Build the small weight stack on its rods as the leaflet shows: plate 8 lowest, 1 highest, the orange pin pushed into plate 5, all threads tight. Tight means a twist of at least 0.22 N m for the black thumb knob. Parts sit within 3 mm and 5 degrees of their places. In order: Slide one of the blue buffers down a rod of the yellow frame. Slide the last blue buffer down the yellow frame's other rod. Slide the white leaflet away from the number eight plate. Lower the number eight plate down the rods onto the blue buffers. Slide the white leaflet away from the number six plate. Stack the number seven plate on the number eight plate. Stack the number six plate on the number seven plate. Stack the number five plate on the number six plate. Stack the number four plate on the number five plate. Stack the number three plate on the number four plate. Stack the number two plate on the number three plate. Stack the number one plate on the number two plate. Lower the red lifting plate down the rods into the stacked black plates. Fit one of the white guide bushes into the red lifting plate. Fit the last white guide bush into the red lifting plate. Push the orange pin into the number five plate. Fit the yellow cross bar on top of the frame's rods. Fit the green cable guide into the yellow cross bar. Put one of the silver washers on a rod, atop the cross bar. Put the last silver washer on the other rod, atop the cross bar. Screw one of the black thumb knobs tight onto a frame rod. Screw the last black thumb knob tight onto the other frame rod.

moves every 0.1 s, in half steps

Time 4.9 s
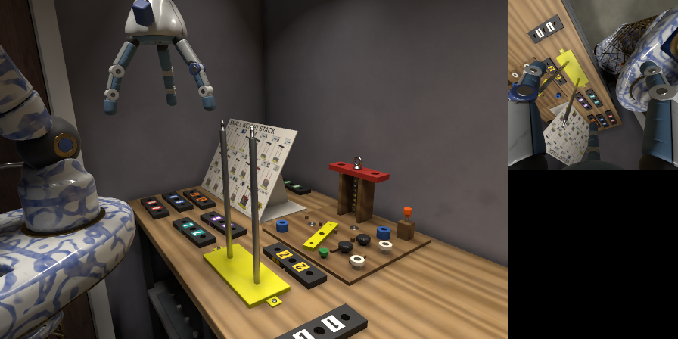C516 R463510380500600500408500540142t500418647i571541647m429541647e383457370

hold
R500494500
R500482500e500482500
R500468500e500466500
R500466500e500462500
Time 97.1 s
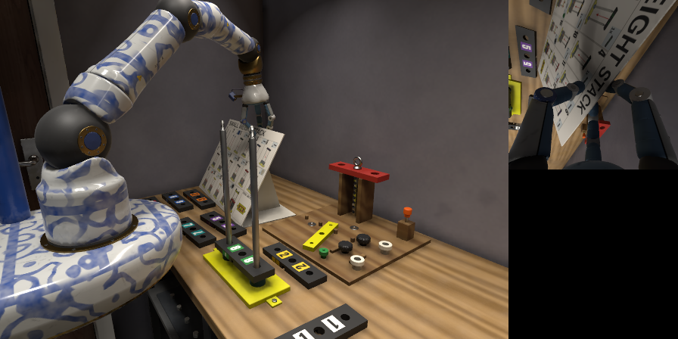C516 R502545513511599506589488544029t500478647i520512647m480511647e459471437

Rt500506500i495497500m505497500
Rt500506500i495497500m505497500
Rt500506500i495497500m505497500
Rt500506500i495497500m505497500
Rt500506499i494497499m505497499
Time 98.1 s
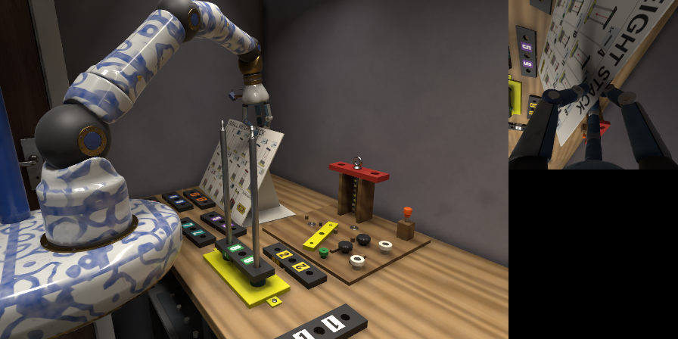C516 R502545513511599506589488544008t500484647i508506648m492506648e459471437

Rt500504498i496496497m504496497
Rt500508496i492494494m507494494
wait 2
R502498501t500507497i494495496
R504496505
R506496509501498498500
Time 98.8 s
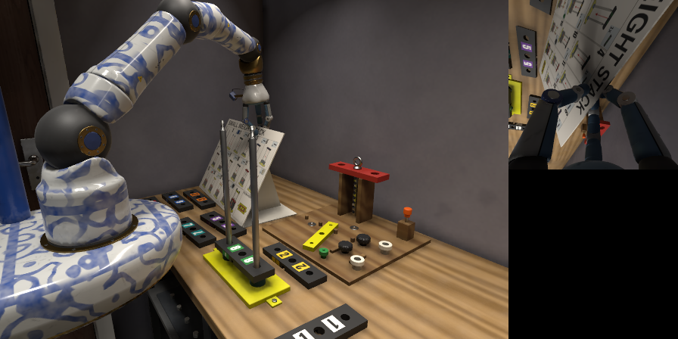C516 R502545513510599506589488544005t500485647i506505646m494505646e460472437

R511496513501494498500
R515498518501492498500
R519498523501492498500
R520500524501492498500
R519500523501492498500
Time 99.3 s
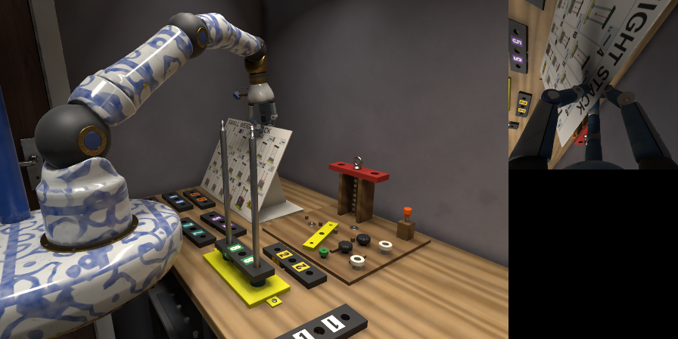C516 R507544519510599506586488550005t500485647i506505646m494505646e462479442

R517500522501494498500
R513500517501494498500
R507500511
R504500505
hold
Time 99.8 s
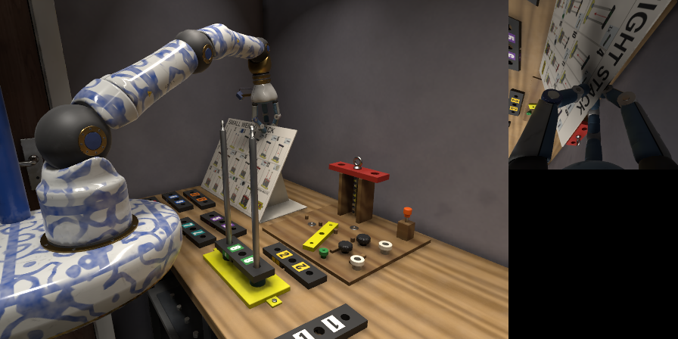C516 R509545522510599507584488553005t500485647i507505646m494505646e464487446

R502500501
hold
hold
R500500500500500500500t500504498i497498498m503497498
Rt500499500i499500500m500499500
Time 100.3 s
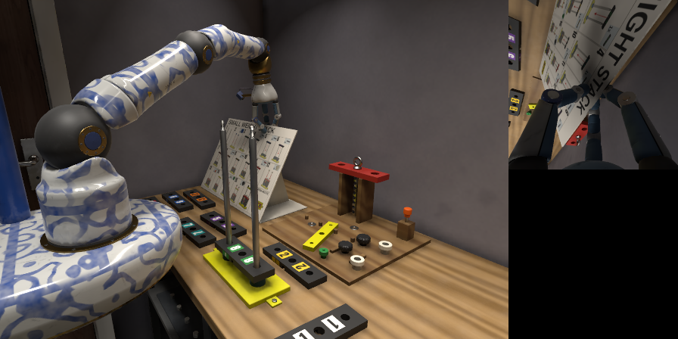C516 R509545522510599507584488553006t500485647i507505646m494506646e464488446

Ri501500500m499500500
Rt500498500i501500500m499500500
Rt500498500i502501500m498501500
Rt500497500i503501500m497501500
Rt500491500i512505500m488505500
Rt500487500i516508499m481508499
Rt500487500i515508500m478510499
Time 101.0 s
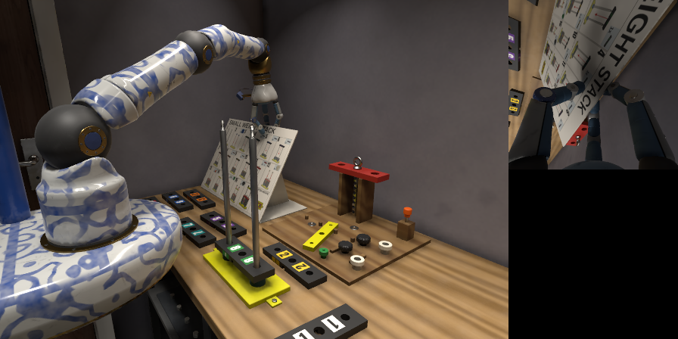C516 R509545522510599507584488553028t500474647i517511646m483511646e464488446

Rt500494500
Rt500499500m496502501
Rm502499501
Ri501500500m504498501
hold
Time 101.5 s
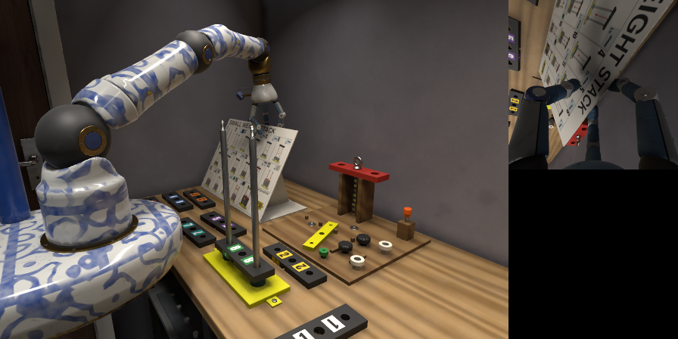C516 R509545522510599507584488553047t500469647i526516647m472516647e464488446

hold
hold
R505486503501500498500
R512470507505500496500
R512448507508500495500
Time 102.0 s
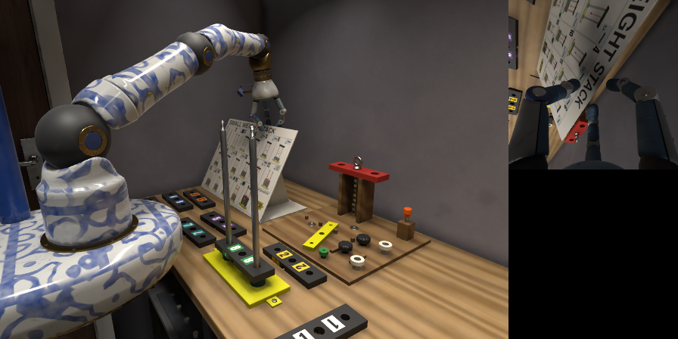C516 R511541523512599509584485553046t500469647i527516647m473516647e464489446

R504434500508500495500
R487446483
R468470464502498501500
R446492439499498502500e474388423
R428512421497498505500e465392415
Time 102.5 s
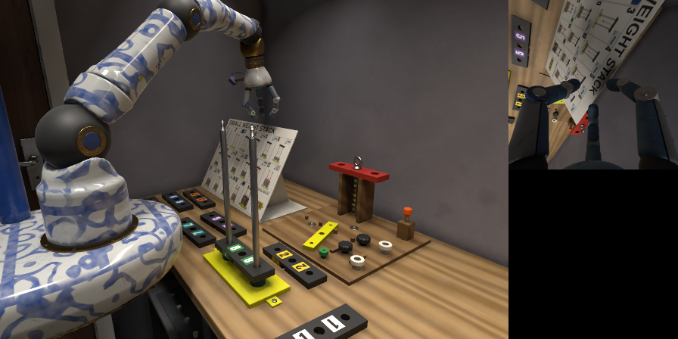C516 R503532514513598512583483553046t500469647i527516647m473516647e460471436

R423534416496498507500e461414425
R424556417494498506500e463436438
R430570422494498506500
R431578425493498508500
R433582429493498508500
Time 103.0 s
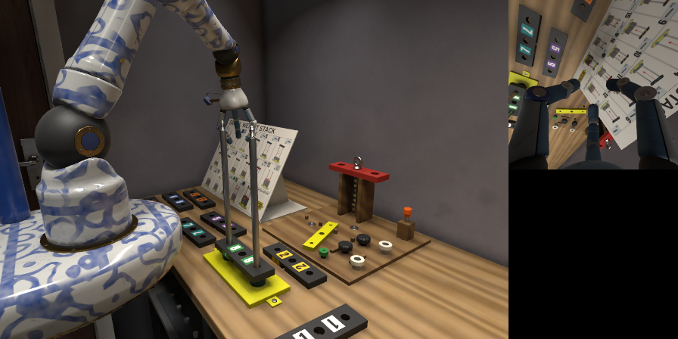C516 R483549493509599508582488556046t500469647i527516647m473516647e451454420

R435586430494498506500
R435586430494498506500
R435584430494498506500
R438582432494498506500
R438582432494498506500
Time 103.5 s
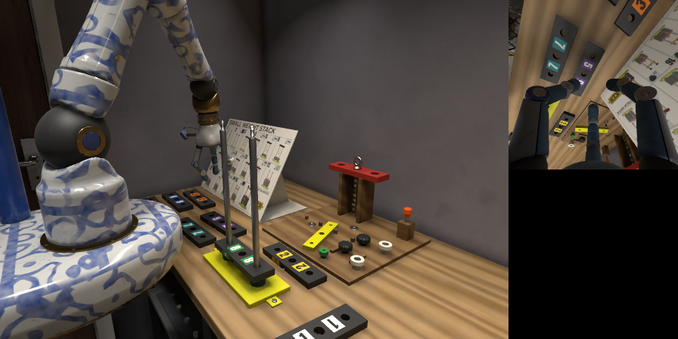C516 R466572474504600504582494557046t500469647i527516647m473516647e447451417

R439582435494498506500
R441580436495498504500
R451566447497498505500
R460552454
R474534470498500503500
